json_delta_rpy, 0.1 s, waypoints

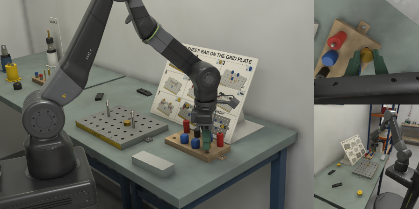R 537 -78 911, 0 0 -100, -50 -87 0, 25. Camera 66 -1233 1547, 25 90 -37, 95 -29 -7

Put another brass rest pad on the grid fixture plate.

{"arm": {"position": {"x": -13.3, "y": 25.0, "z": 70.0}, "rotation": {"roll": 0.4, "pitch": 0.1, "yaw": 0.4}, "grip": 0.00}}
